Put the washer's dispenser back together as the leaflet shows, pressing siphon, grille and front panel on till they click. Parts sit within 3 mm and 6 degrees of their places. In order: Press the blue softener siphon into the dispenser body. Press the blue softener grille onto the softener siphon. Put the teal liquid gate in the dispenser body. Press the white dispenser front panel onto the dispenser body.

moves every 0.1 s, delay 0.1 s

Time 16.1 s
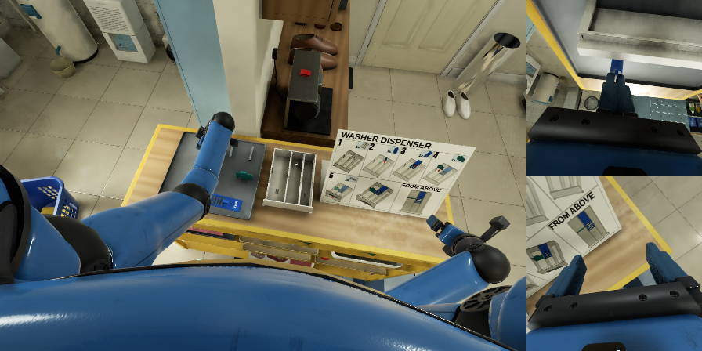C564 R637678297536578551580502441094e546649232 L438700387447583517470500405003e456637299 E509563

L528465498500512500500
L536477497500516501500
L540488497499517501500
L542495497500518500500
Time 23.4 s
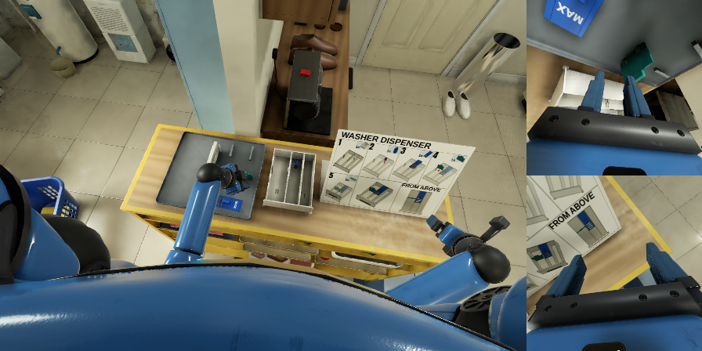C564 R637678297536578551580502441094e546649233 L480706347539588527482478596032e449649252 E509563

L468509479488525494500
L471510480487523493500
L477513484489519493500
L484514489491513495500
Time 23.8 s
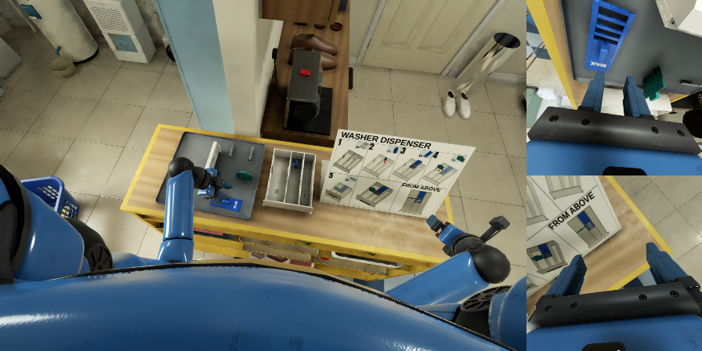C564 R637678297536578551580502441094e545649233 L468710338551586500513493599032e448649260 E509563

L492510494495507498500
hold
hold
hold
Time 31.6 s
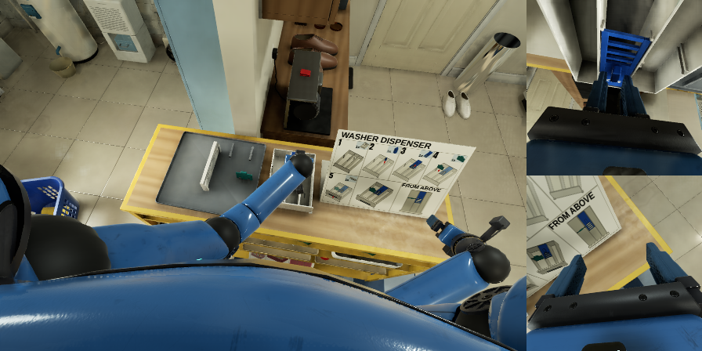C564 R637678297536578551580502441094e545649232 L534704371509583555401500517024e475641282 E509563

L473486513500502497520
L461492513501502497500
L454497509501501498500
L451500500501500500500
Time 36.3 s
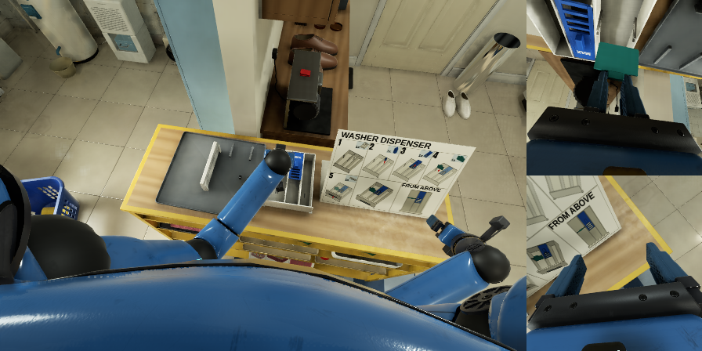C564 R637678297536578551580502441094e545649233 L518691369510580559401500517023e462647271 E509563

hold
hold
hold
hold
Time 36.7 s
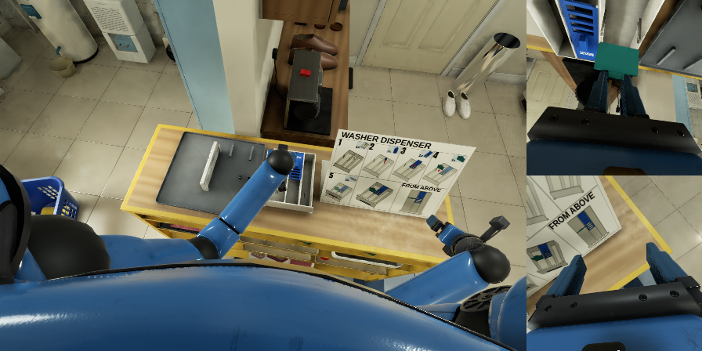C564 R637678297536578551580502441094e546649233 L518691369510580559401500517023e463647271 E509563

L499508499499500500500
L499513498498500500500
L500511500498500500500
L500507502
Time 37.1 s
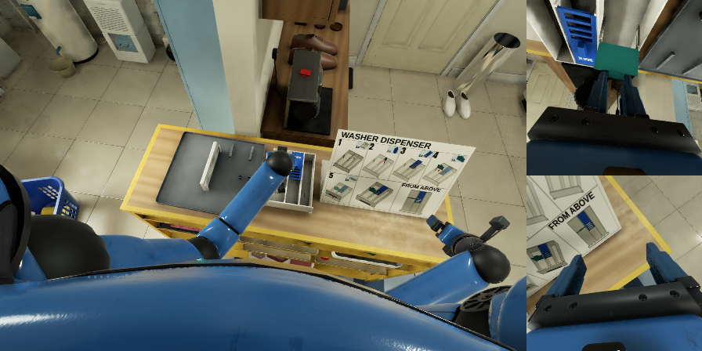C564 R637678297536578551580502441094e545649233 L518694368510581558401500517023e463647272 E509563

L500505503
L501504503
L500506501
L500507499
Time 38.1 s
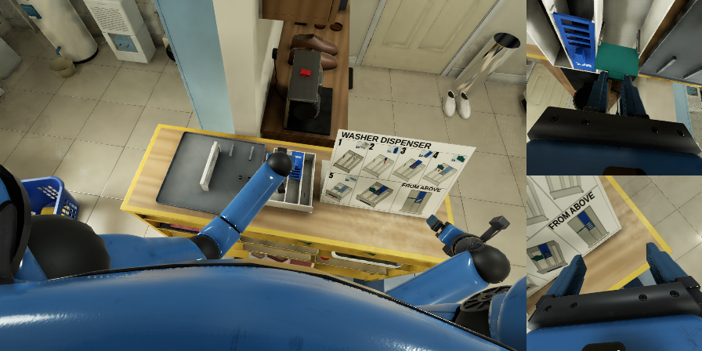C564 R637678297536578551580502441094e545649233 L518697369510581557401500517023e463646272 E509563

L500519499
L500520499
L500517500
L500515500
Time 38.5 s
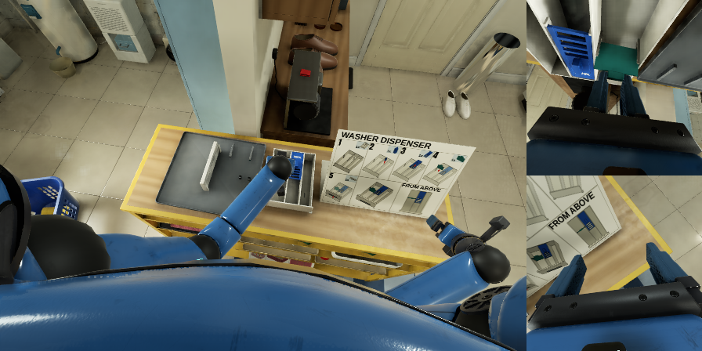C564 R637678297536578551580502441094e545649233 L518704369510581557401500517023e464646273 E509563

L500512500
L500507500
hold
hold
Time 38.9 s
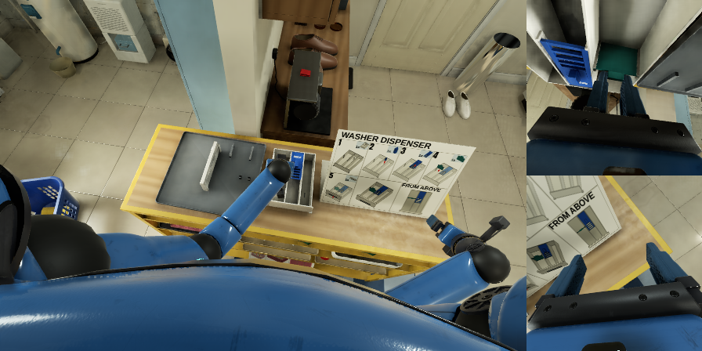C564 R637678297536578551580502441094e545649233 L518707369510581558401500517023e464646273 E509563

L499502500500500500510
hold
L500501500
hold
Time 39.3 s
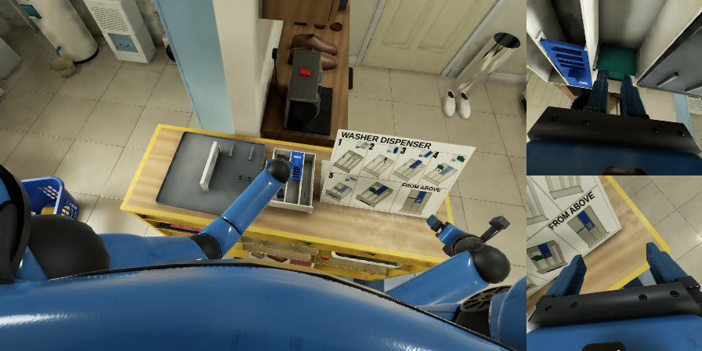C564 R637678297536578551580502441094e545649233 L518707369510581558401501517030e464646273 E509563

L500501500
hold
hold
hold
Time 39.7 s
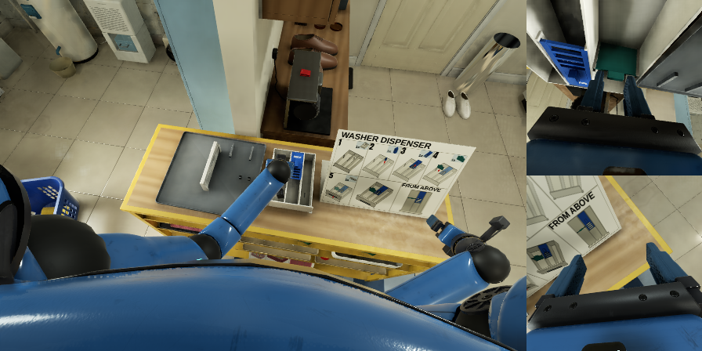C564 R637678297536578551580502441094e545649233 L518707369510581558401501517033e464646273 E509563

L500492500
L498483500499500500500
L485483498496500501500
L469488496494500502503
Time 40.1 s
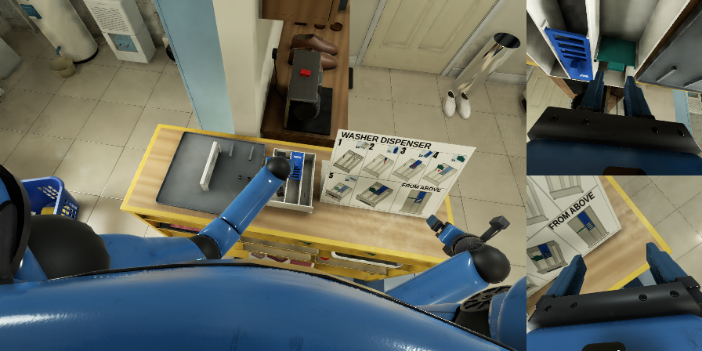C564 R637678297536578551580502441094e545649233 L517702369510582557401501517033e463646272 E509563

L458493495493500502500
L453498495493500502500
L451500495494500503500
L451501495495500503500
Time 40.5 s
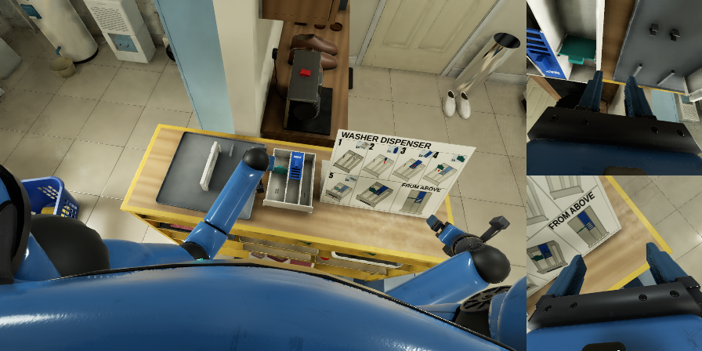C564 R637678297536578551580502441094e546649233 L498699367508588548401499517036e457648268 E509563

L451501495495500504500
L451501495495499505500
L450502495492499505500
L451502494489500505500
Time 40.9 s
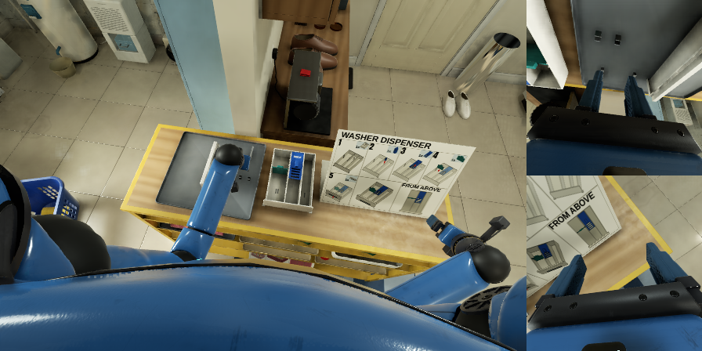C564 R637678297536578551580502441094e545649233 L476699364502592540402495517036e452649264 E509563

L453501494487500504500
L456502494484500503500
L461502493483500501500
L467501494483500500500
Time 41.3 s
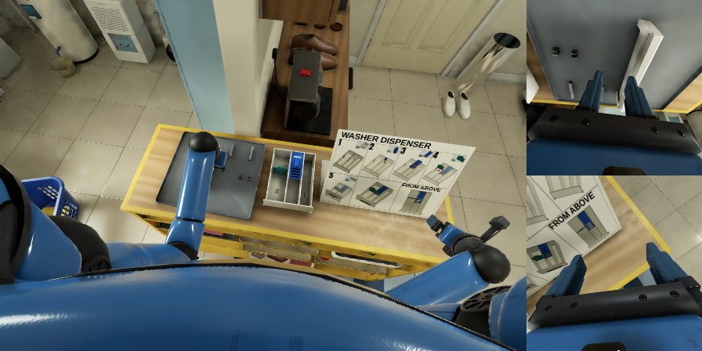C564 R637678297536578551580502441094e545649233 L456700361499598520402495519036e451648269 E509563

L475501495486500499500
L482501496489500499500
L490501498
hold
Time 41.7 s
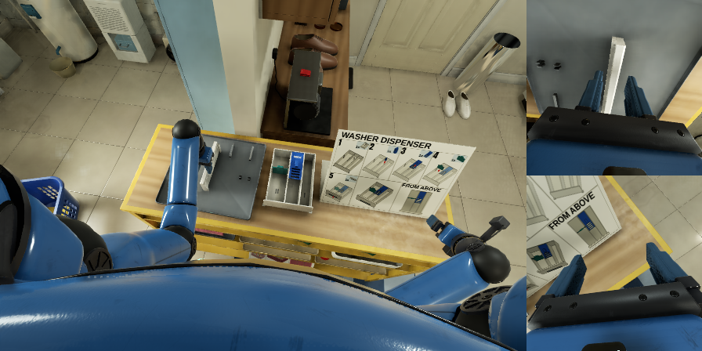C564 R637678297536578551580502441094e546649232 L445700359500600501402500520036e448646278 E509563

hold
hold
hold
L502507509
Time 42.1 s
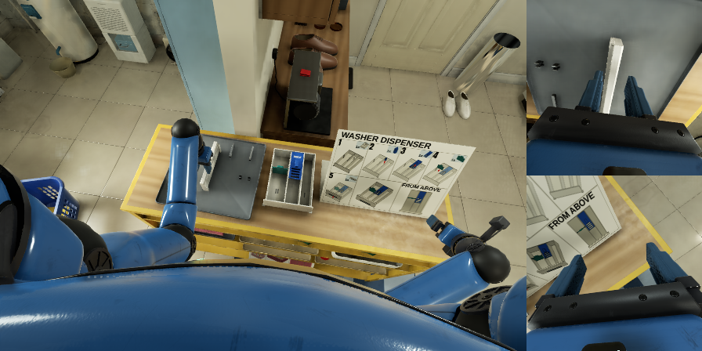C564 R637678297536578551580502441094e545649233 L445700359500600500402500520036e448646279 E509563

L504513518499499500500
L505515522
L505515522
L504512517
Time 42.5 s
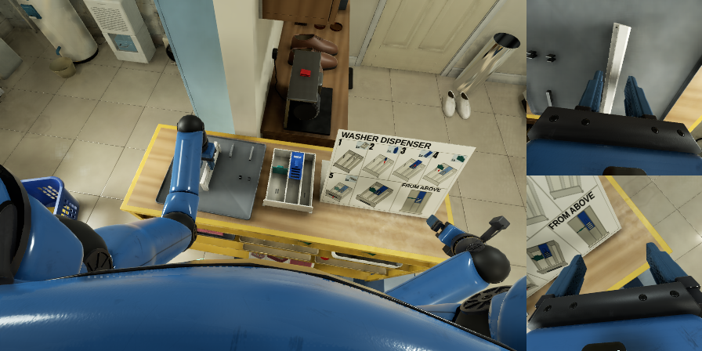C564 R637678297536578551580502441094e545649232 L447706367500600499402500519036e449643288 E509563

L502508512
L501504506
hold
hold
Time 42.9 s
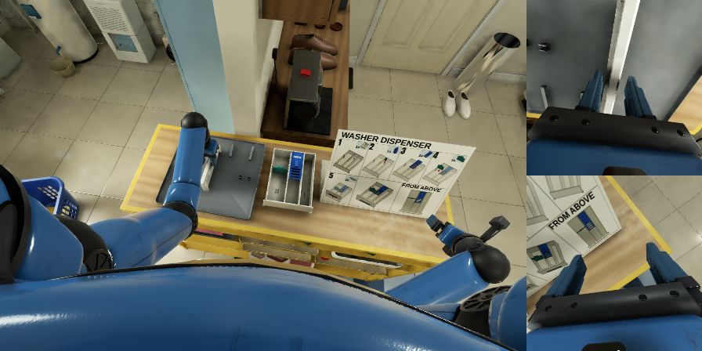C564 R637678297536578551580502441094e545649233 L448707371500600499402500519036e449641292 E509563

hold
L500502500
L500503500501500500464
hold
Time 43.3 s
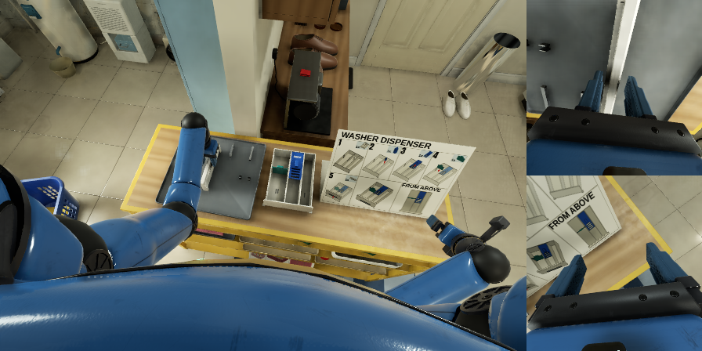C564 R637678297536578551580502441094e545649232 L448708371500600500402500519036e449642291 E509563

hold
hold
hold
hold
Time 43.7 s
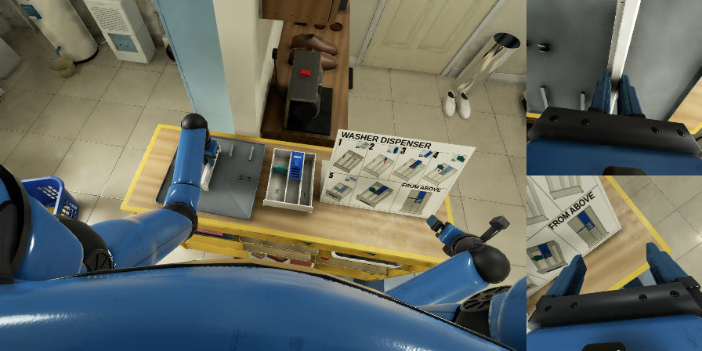C564 R637678297536578551580502441094e545649233 L448708371500600500402500519013e449642291 E509563

hold
hold
L500490500
L501480500500499500500
L510476494500494500500
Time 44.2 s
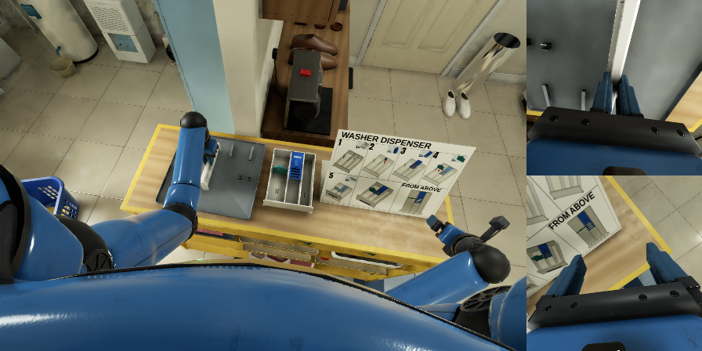C564 R637678297536578551580502441094e545649232 L448704371500600501402500519013e449642291 E509563

L520476488499488500500
L529482483499483500500
L535490480500479499500
L537494479500478499500
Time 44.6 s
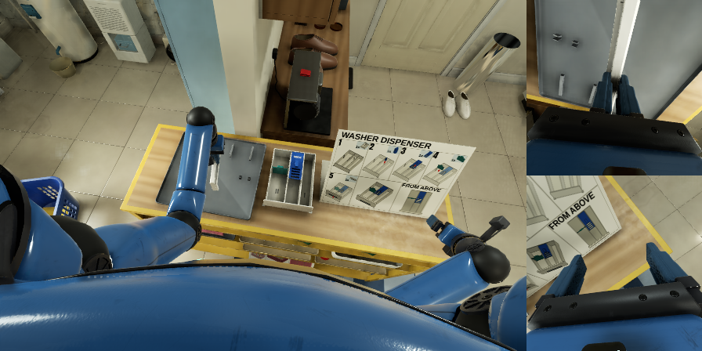C564 R637678297536578551580502441094e546649233 L458695365500600500400500498013e451644286 E509563

L538495478500478500500
L537496478499478500500
L537497479499477499500
L537497479500477499500
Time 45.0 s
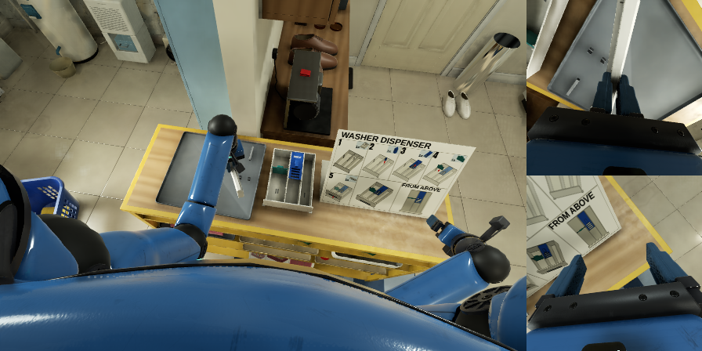C564 R637678297536578551580502441094e545649233 L477692354500600500408500460013e456646278 E509563

L537497479500477500500
L537497478500477500500
L537497478500478499500
L537497479500478499500
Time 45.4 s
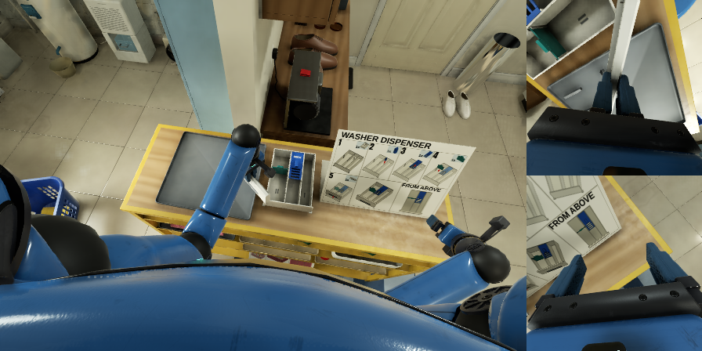C564 R637678297536578551580502441094e545649233 L491691346499600501425500434013e458647274 E509563

L537498479499477499500
L538499479499477499500
L537499479500477500500
L537499478500478500500
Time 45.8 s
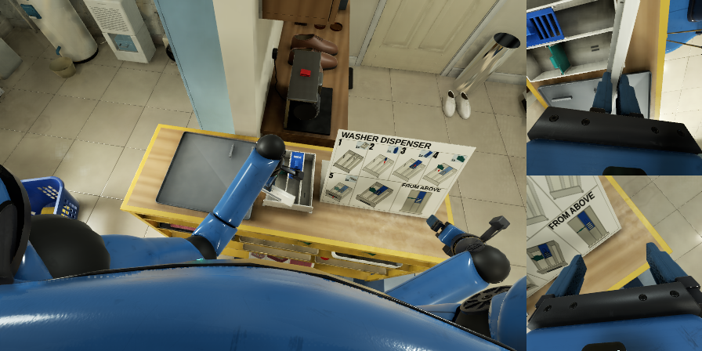C564 R637678297536578551580502441094e545649233 L508690336500600500452500412013e461647272 E509563

L536501479500478499500
L529507483500482499500
L520511488500488500500
L510508495500494500500
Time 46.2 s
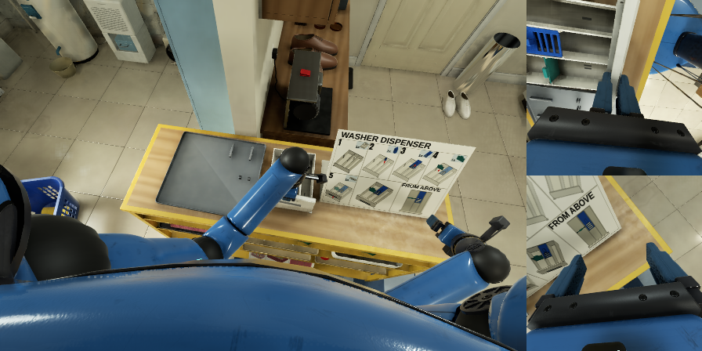C564 R637678297536578551580502441094e545649233 L522691328500600501480500402013e466646272 E509563

L503503499500498499500
hold
hold
L498502500500500501500
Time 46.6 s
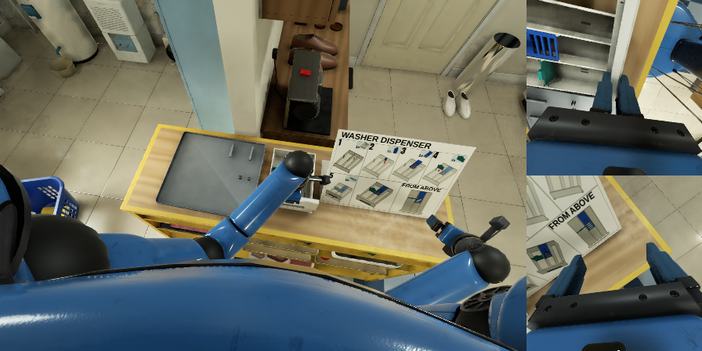C564 R637678297536578551580502441094e546649233 L523692327500600500483500401013e467646271 E509563

L498505500
L499507500
L499507500
L499508500
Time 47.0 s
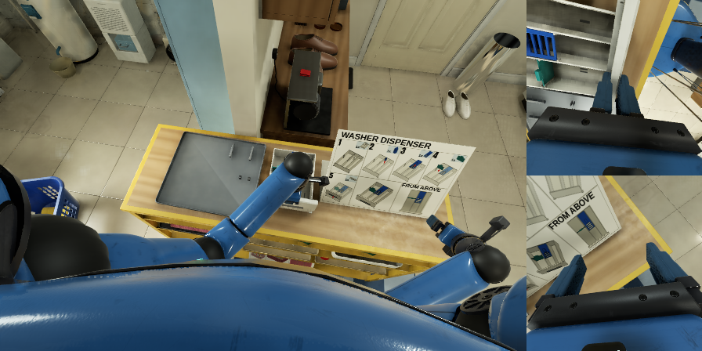C564 R637678297536578551580502441094e545649233 L523695327499600500483500401013e466646271 E509563

L500509500
L500506500
hold
hold
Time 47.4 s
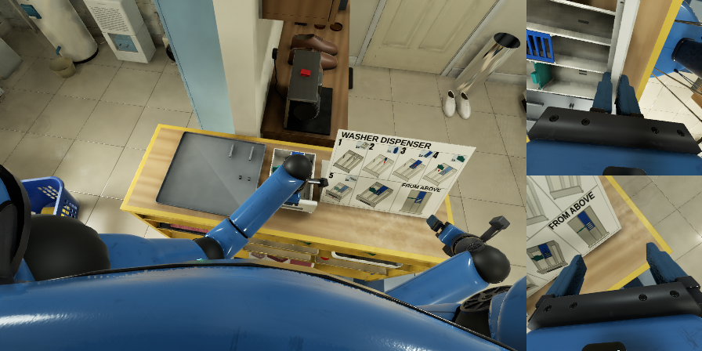C564 R637678297536578551580502441094e545649233 L523697327499600500483500401013e466646271 E509563

hold
L500510500
L500520500
L500523500
L500521500
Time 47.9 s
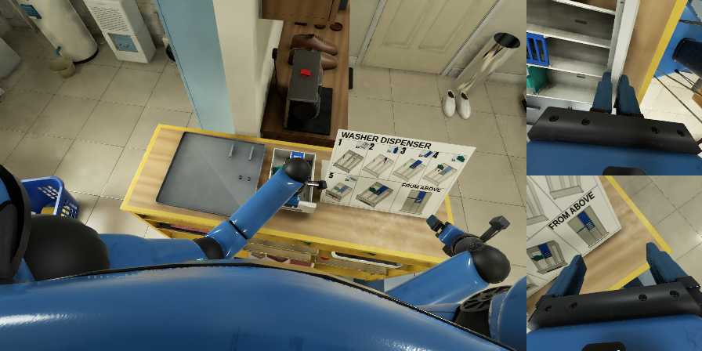C564 R637678297536578551580502441094e545649233 L523703327499600500483500401013e466646271 E509563

L500517500
L500513500
L500510500
L500513500
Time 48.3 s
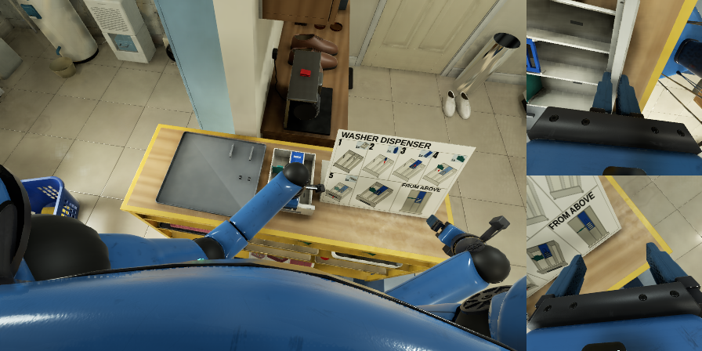C564 R637678297536578551580502441094e546649233 L523708327499600500483500401013e466646271 E509563

hold
hold
hold
L500507500499500500514
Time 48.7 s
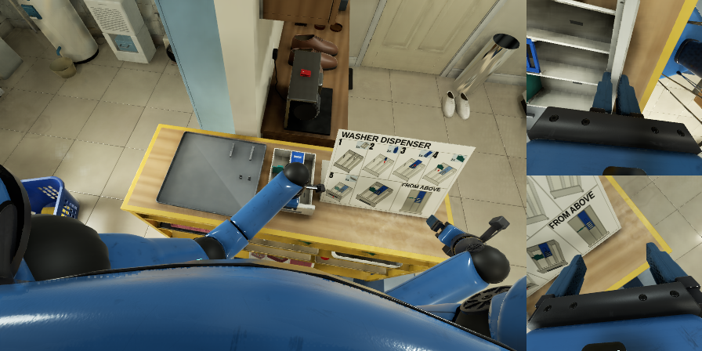C563 R637678297536578551580502441094e546649233 L523708328499600501483500401013e467646272 E509563

L500502500
L500501500
hold
hold
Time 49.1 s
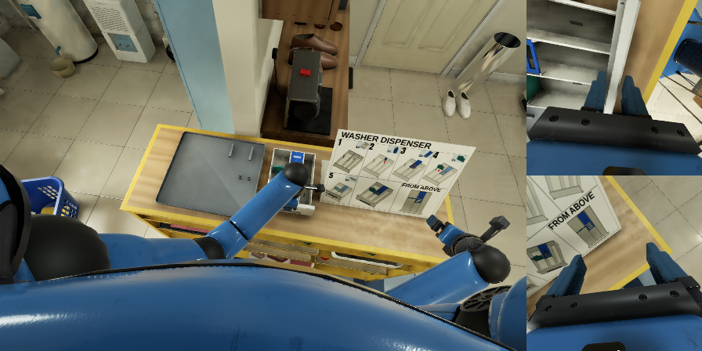C564 R637678297536578551580502441094e545649232 L523708327499600500483500401027e466646271 E509563

L499500499
hold
hold
hold
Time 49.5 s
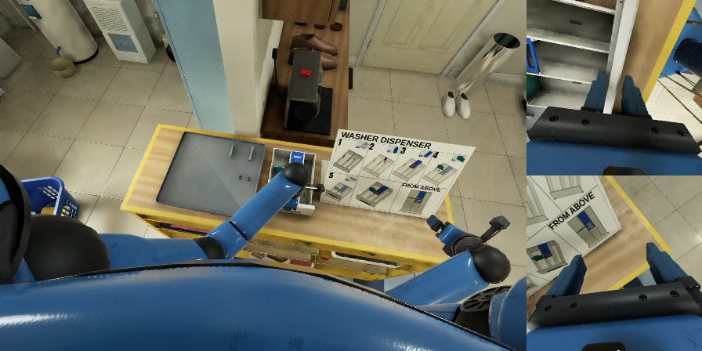C564 R637678297536578551580502441094e546649233 L523708327499600500483500401027e466646271 E509563

L501493500
L500484502501500499540
L496483509505500496540
L492487518509500493540
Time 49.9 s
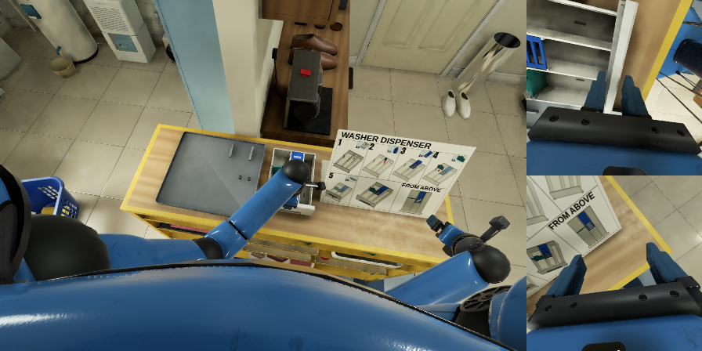C564 R637678297536578551580502441094e545649232 L522702329502600503483503401034e464647270 E509563

L487491527512500492540
L481494533514499492540
L474495536515499493531
L468495536514500495500
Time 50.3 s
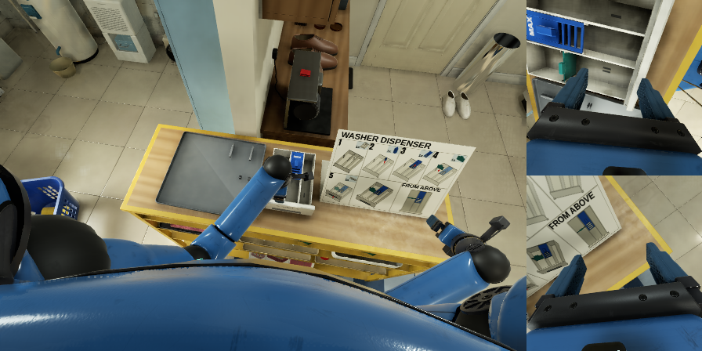C564 R637678297536578551580502441094e545649233 L514698342514596523486525404091e458648265 E509563

L462496532513500497500
L457497526512499499500
L453496517510499502500
L451496510509499503500
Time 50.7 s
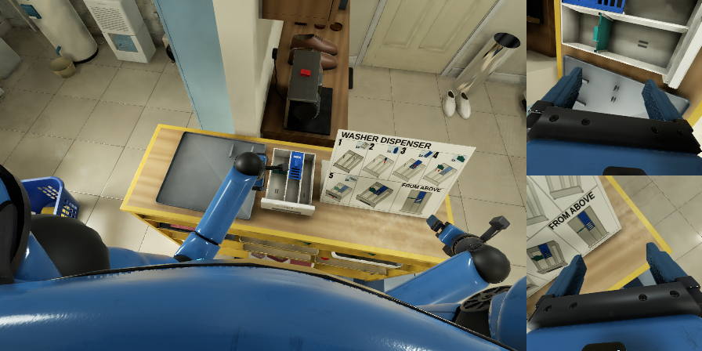C564 R637678297536578551580502441094e545649233 L495696354516591539487541410094e451649259 E509563

L450497503509498504500
L450498497509498504500
L458498494508499504500
L469498495507498503500
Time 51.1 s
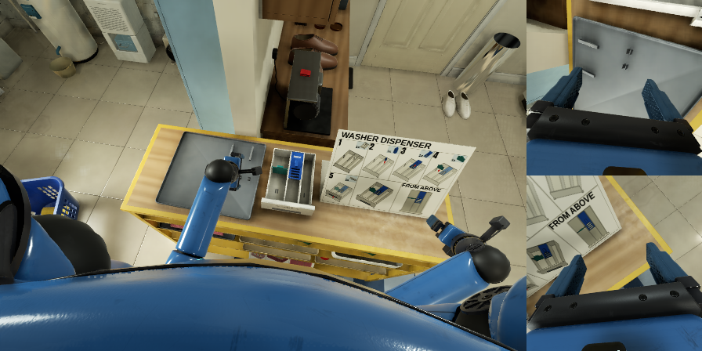C564 R637678297536578551580502441094e546649233 L475694354510585551486552416094e447649247 E509563

L483500497504499502500
hold
hold
hold
